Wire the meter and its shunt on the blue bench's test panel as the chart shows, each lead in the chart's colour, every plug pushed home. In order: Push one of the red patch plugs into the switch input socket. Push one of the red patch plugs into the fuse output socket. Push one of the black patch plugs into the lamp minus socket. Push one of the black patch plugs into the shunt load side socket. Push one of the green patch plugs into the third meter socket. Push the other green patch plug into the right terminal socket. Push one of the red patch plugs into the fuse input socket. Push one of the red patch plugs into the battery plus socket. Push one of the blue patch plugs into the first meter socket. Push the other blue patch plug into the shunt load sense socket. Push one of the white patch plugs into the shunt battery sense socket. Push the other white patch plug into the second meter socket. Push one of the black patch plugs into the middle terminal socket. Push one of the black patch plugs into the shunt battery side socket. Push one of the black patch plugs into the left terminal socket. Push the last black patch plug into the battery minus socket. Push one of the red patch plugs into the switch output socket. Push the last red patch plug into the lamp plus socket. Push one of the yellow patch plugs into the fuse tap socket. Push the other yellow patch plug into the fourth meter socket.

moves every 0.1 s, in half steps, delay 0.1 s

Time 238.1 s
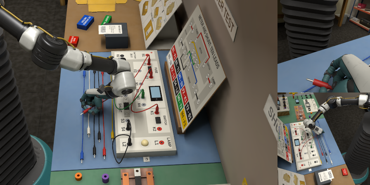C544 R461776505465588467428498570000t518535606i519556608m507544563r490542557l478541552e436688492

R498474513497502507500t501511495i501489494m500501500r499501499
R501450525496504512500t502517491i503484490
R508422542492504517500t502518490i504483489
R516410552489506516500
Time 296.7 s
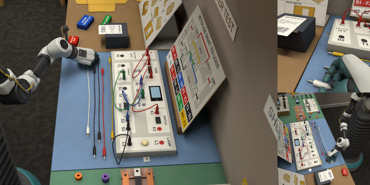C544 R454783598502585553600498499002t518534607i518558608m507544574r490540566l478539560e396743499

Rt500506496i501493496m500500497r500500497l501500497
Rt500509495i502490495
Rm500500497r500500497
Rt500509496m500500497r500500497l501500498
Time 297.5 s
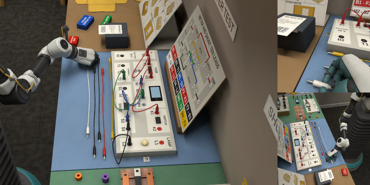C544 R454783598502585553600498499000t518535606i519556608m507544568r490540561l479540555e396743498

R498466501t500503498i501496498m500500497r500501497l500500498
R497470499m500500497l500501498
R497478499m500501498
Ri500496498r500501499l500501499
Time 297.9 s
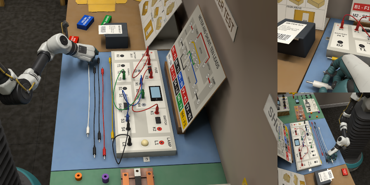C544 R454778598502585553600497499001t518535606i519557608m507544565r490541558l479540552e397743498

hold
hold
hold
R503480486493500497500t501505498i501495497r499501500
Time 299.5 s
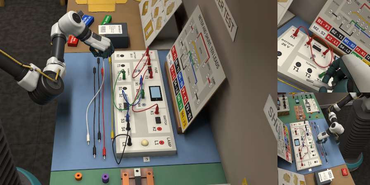C544 R476750560509600499600491498000t518536606i519556608m507545563r490543556l478542551e432720482

R558482419460506497500r500500499
R557496417461504501500i501492495m500500501
R555512418462504503500t501509495i502491495l501500501
R551534419465500505500t501509496i502492495
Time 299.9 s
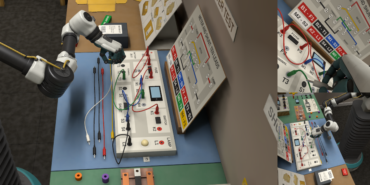C544 R488747543510595472599489497001t518535606i519556608m507546562r490543555l478542550e442705477

R544554423471498506500t501510494i502491494
R532564433478494507500t501510495i501491495
R521564447485492507500
R510550463492494505500
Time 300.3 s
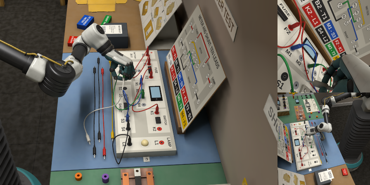C544 R498756527507588453600492500001t518535606i519556608m507546563r490543555l478542551e443702473

R504534476495496503500t501508496i502492496
R500526486496498500500
R499526491
R499522494
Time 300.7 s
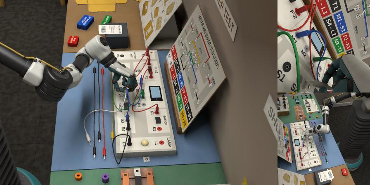C544 R500765521506586449600495504001t518535606i519556608m507546563r490543555l478542551e440706471

R497514492
R499506494
R498500497
Rt501510495i500491494
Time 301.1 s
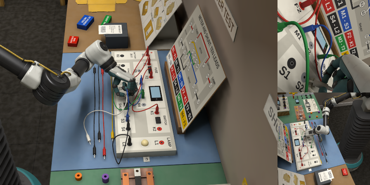C544 R500768519506586449600495504001t518535606i520556608m507546563r490543555l478542551e438709471

Rt502511494i501490493
Rt501509496i501492496
hold
Rt502511494i502490494
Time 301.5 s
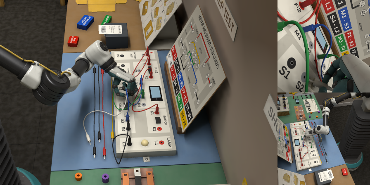C544 R500769519506586449600495504000t518535606i519556608m507546563r490543555l478542551e438709471

R499496506497498502500t501508496i501492496
R498496513492496503500
R498500513492496503500i501492495
R497502507t501509495
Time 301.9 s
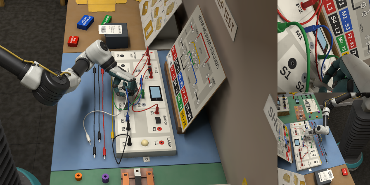C544 R500768520506585447600496505001t518535606i519556608m507546563r490543555l478542551e437711472

R498502504t501508496
R496500505497500499500
R497498507494500499500
R497496511494500499500t502509495i501491495
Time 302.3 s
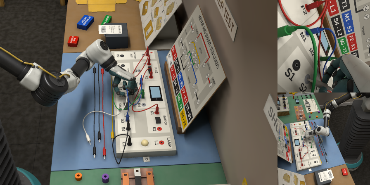C544 R500769521506583445600497506001t518535606i520556608m507546563r490543555l478542551e435714475

R498494515493500497500t502511494i501490494
R496494517490500495500t502513493i501488493
R496496519485500495500t502515492i502487492
R495496522485498495500t503517491i503485490
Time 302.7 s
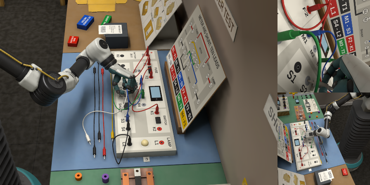C544 R500768523507580441600495506001t518535606i520556608m507546563r490543555l478542551e432719480

R495498522486498497500t504518489i502483487
R496500519488498496500i504483488
R497500514
R497500511496498498500t503519489
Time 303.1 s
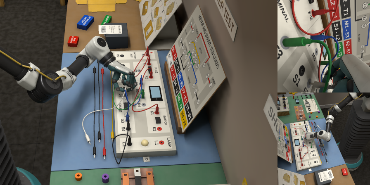C544 R499768526510574434600493507001t517535606i519556608m507546563r490543555l478542551e428725488

hold
R498500504
hold
hold
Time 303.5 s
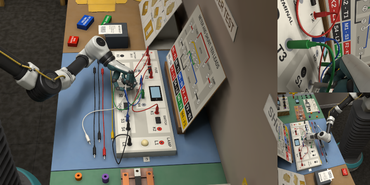C544 R499768527511573432599493508001t517535606i518556608m507546563r490543555l478542551e427726490

R496502505500500496500t505526482i506476481r500500501
R495504503497500492500t505528479i506474479
R493506504498500489500i506474478
R495508503500500488500t505529478i507473477
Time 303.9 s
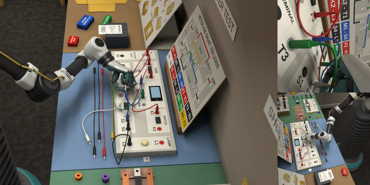C544 R499768527513571431599489508000t517536606i518557609m507546563r490543556l478542551e426726490

R496508505502496487500
R495512503503490489500
R497516502502480492500
R497520499501472494500
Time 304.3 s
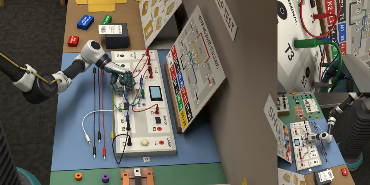C544 R499769527522570432598482512000t515537606i518557609m507546563r490543556l478542551e423728489

R497522499501466497500
R497522499500464500500
R497518499500464500500
R498518501501468502500
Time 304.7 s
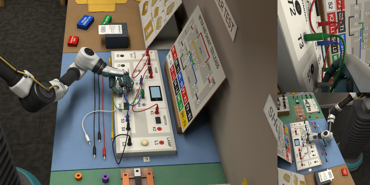C544 R499771527538570439592479533000t514538605i518559609m507546563r490543556l478542551e423727479

R498518501501480502500
hold
hold
hold
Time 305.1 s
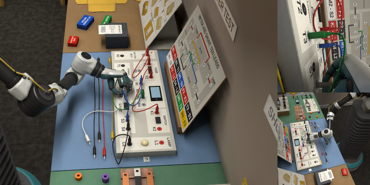C544 R499771527545570444587479544000t513539604i518559609m507546563r490543556l478542551e425725472

hold
hold
hold
hold
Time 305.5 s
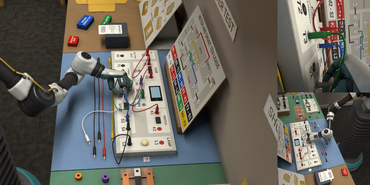C544 R499772527545570444587479544000t513539604i518559609m507546563r490543556l478542551e425725472

hold
R498506501499500503500t509524483i507472477
R496500500t507514492i504482487m500498504r500498503l501498502
R495496503t505499501i501497496m500498507r500496505l501497504
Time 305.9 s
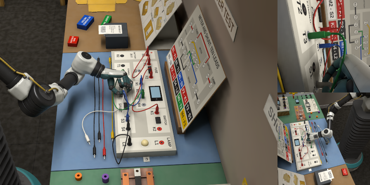C544 R499771527544570444588479544000t513538604i518559609m507545563r490543556l478542551e425724472

R492492510t505492502i500505498m500497508r500498508l501498507
R487482517t505491502m499500509r500499507l500499506
R483466525i499505499r500500506
R482446528t500498500i499502500m500501503l500500502
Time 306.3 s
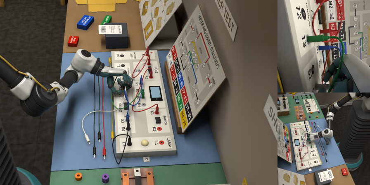C544 R498770529544570444588480544007t518531607i518563607m506543573r490540565l479539558e426724472

R485434526498498501500r500500501
R491440520491492508500
R494458513483486518500
R495470508477482524500
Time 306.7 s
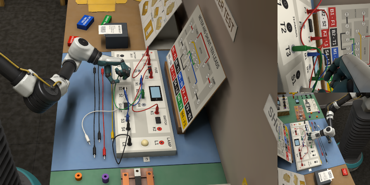C544 R496759534544570443587485547009t518530606i518564607m506543574r490540567l479539560e429721473

R494472509476480526500
R494472509476480526500
R491474508478480525500
R493476507478480525500
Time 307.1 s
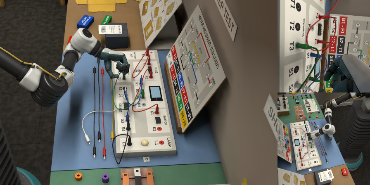C544 R495754535540568438580508559008t518530606i518564607m506543574r490540567l479539560e436713473

R490476506478480525500
R490478506478480525500
R487480506479480527500
R487482506481480526500
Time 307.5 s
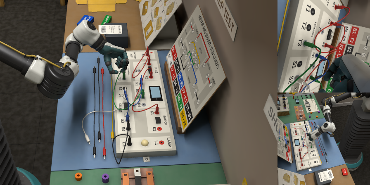C544 R493750536537564433568530567008t518530606i518564607m506543574r490540567l479539560e442704473

R484482505481478526500
R483486506483478525500
R482488504481478526500
R479488504484478527500
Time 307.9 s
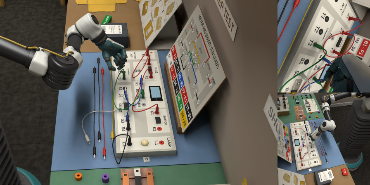C544 R490748536536562430551550570008t518530606i518564607m506543574r490540567l479539560e446695475

R479488504484476527500
R479488501484476527500
R478490499484476527500
R480488498484476527500
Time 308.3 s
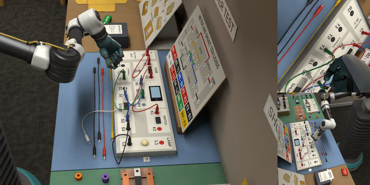C544 R487746537537560429529565570008t518530606i518564607m506543574r490540567l479539560e449689476

R477486498484476527500
R479486497486478527500
R478486495486478527500
R479486492485476526500
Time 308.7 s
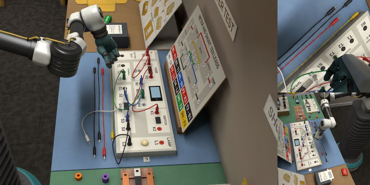C544 R483744536538559429505576565008t518530606i518564607m506543574r490540567l479539560e450684478

R477486493485476526500
R479486492487478525500
R481488493490482522500
R487490494492486517500
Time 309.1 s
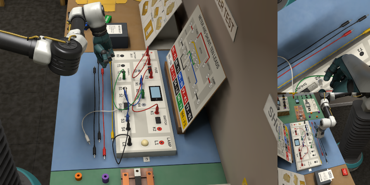C544 R479742535539559429481580557008t518530606i518564607m506543574r490540567l479539560e451683479

R491492496495490510500
R492496498
R496496498498498501500
hold
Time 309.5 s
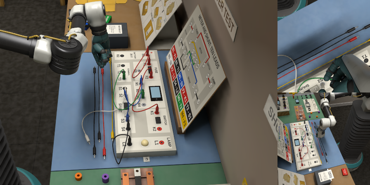C544 R478741534539560430473580553008t518530606i518564607m506543574r490540567l479539560e451683479

hold
hold
B501498495
B504491482
